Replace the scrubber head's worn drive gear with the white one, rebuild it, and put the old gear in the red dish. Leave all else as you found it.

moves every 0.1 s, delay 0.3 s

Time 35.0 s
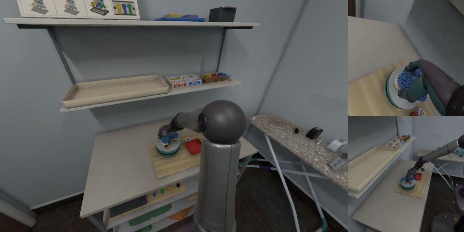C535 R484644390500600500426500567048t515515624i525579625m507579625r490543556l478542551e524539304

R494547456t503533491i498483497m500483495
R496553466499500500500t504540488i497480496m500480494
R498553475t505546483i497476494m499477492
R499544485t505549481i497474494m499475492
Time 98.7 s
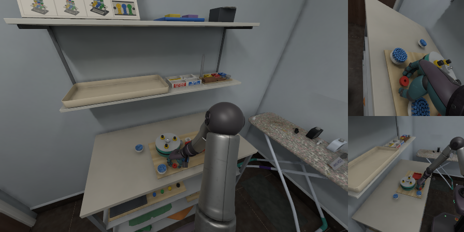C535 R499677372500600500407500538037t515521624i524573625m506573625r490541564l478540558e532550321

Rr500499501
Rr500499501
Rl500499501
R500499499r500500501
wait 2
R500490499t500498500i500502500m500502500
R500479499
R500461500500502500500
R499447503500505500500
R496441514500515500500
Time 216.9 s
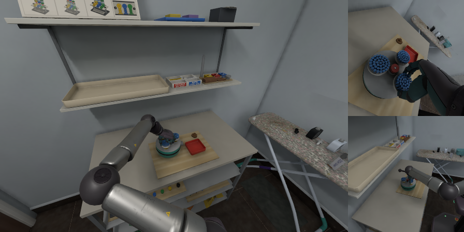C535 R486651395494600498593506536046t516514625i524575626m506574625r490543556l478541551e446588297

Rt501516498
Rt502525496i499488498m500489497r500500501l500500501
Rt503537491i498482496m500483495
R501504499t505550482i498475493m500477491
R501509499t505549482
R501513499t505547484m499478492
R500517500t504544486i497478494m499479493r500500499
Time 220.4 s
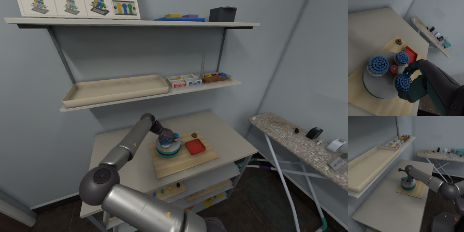C535 R486649395494600498593506536046t514514625i524575626m506575625r490543556l478542551e446588297

Rt500497500i500504500m500504500
Rt501492499i500509499m500509499r500499502l500499501
Rt501490499i499513499m499514499r500497503l501497503
Rt501494500i499508500m500509500r500499505l500499503
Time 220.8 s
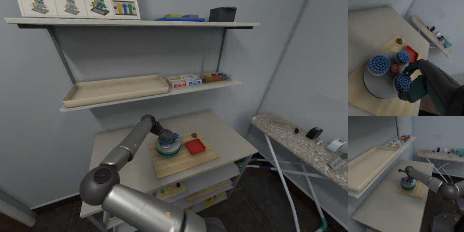C535 R486651395494600498593506536051t513511625i525578626m507577626r490543556l478542551e446588297

Rt501499500r500499503l501499505
Ri500499500m500499500r500500502l501499504
Rt500502500r500500502l501499504
Rr500500502
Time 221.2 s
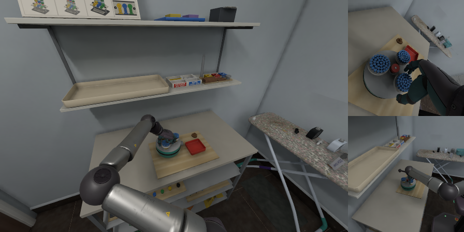C535 R486651395494600498593507536071t514503624i524589625m506590625r490541560l478540554e446588297

Rr500500502
Rr500500502l500500501
Rr500500502
R501498499r500500502
R501491499
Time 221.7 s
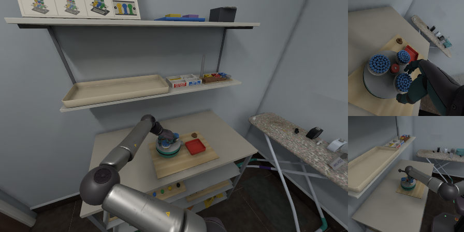C535 R486651395494600498593507536068t515505624i524588625m506588625r490541564l478539559e446588297

R502481500r500499501
R506468504
R513462509500498500500t500507500i500494500m500494500
R525469520501496500500t500513500i500488500m500488500
R537481531501494499500t500513500i500488500m500488500
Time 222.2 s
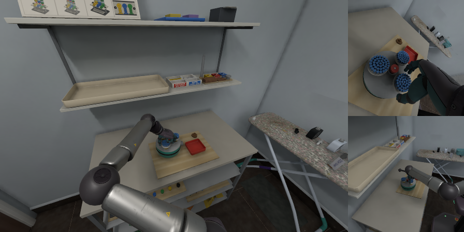C535 R486648395494600498593506536068t515505624i524588625m506588625r490540566l478539559e447586297

R546495539501493499500t500511500i500488500m500488500e520498540
R551502543501492499500t500509500i500495500m500495500e522502544
R553506544501492499500t500502500i500495500m500495500
R554507544501492499500t500502500m500497500
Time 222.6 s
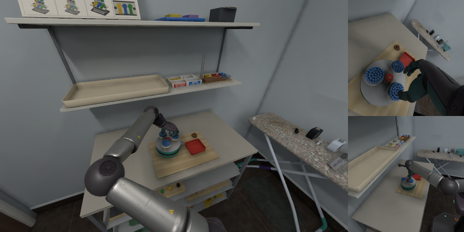C535 R493639402495600498591506540044t515517624i524576625m506577625r490540566l478539559e452582305

R553510544502491498500t501503499i500497499
R552515544502491499500t502520495i499490498m500491497r500501498l501500498
R549524541502491499500t500506499i500497499m500497499r500501500l501500500
R546533538501491499500t501516496i499492498m500492497r500501498l500500498
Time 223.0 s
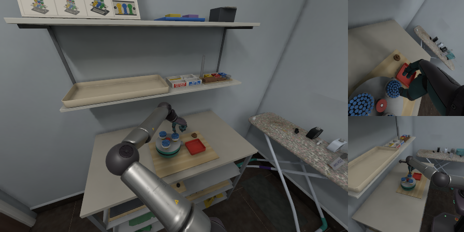C535 R510641416496600498587504548033t515522624i524570625m506570625r490540566l478539559e461583320

R543541536501492498500t499490503i500505502m500505502r500500501l500500501e530524538
R541544534501492498500m500505502e530527536
R538544531502492499500e529528533
R533540527502493499500e529525530
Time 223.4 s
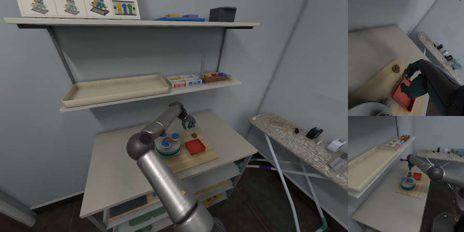C535 R526648430498600499582503557010t516537621i523562623m506563623r490541564l479539558e472586333

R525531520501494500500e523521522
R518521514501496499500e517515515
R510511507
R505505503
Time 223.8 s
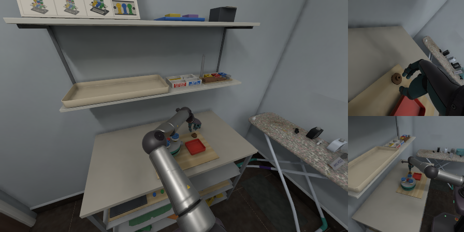C535 R538662440500600499577501564029t515525625i523569626m506569625r490541566l479539559e481594342

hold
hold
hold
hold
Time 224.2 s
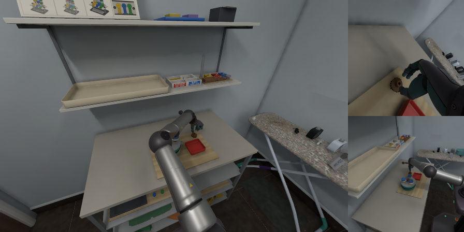C535 R541666443500600500575500566029t515525625i523569626m506569625r490541566l479539559e484596344

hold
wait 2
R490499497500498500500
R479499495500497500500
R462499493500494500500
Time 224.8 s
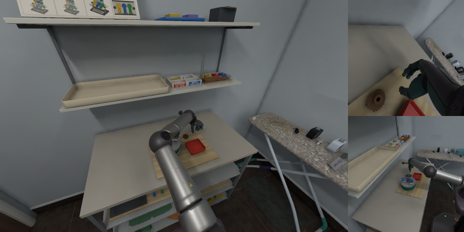C535 R541666443500600500575500566029t515525625i523569626m506569625r490541566l479539559e484596344

R453498491500493500500
R456498491500493501500
R467498493500495501500
R482500495500497500500
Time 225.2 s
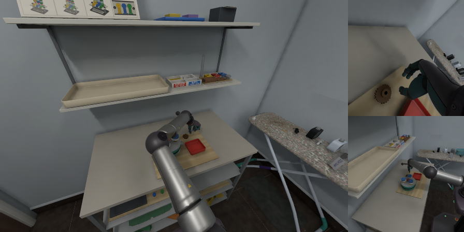C535 R532666441500600500572500570029t515525625i523569626m506569625r490541566l479539559e478595341

hold
hold
R500499499
hold
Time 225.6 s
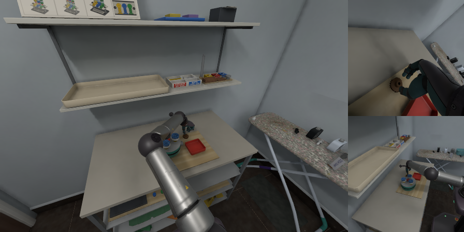C535 R523666440500600500568500573029t515525625i523569626m506569625r490541566l479539559e474593337

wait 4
R501507499
R500514499
R500519499
R500519499
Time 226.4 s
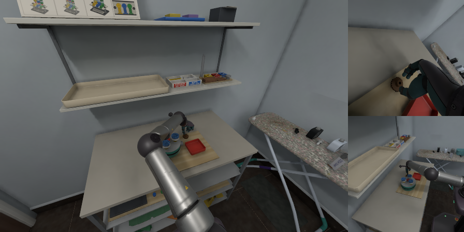C535 R523666440500600500568500573029t515525625i523569626m506569625r490541566l479539559e474593337

R501515499
R501510499
R501505499
hold
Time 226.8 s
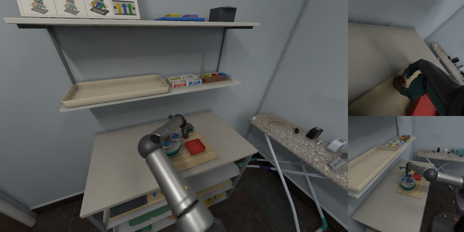C535 R522672439500600500568500573029t515525625i523569626m506569625r490541566l479539559e474596338

hold
Rt500507500i500493500m500494500
R501500499m500489500
Rt500506500i500493499m500495500
